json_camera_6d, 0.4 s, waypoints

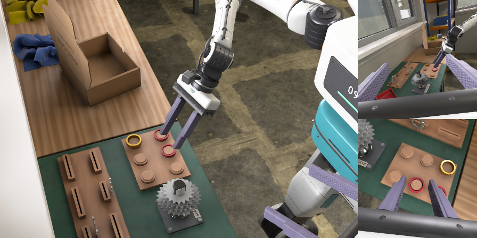R -21 50 1371, -47 80 37, -58 -59 56, 51. L 212 136 930, -71 -41 58, 70 -49 52, 128. Camera 1099, 0 -69 -73
{"right": {"position": [-0.021, 0.050, 1.371], "rotation": [-0.665, -0.048, -0.746, -0.582, -0.593, 0.556], "gripper": 0.051}, "left": {"position": [0.212, 0.136, 0.930], "rotation": [-0.072, -0.772, -0.632, 0.702, -0.490, 0.518], "gripper": 0.128}}

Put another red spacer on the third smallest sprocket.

{"right": {"position": [-0.031, 0.078, 1.391], "rotation": [-0.665, -0.047, -0.745, -0.581, -0.593, 0.557], "gripper": 0.051}, "left": {"position": [0.212, 0.136, 0.930], "rotation": [-0.072, -0.772, -0.632, 0.702, -0.490, 0.518], "gripper": 0.128}}
